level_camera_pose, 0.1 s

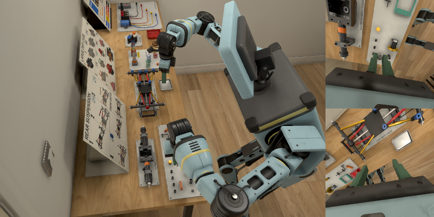R 19 972 1137, -1 100 0, 21 0 98, 70. L 66 1031 668, 1 100 0, 99 -1 13, 14. Base. Camera 1147, 0 73 68, 100 0 0
R505743534499600500521500598070 L516758417501600500599499513014 B500500500

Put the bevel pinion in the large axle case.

L505757424500600500599500513009
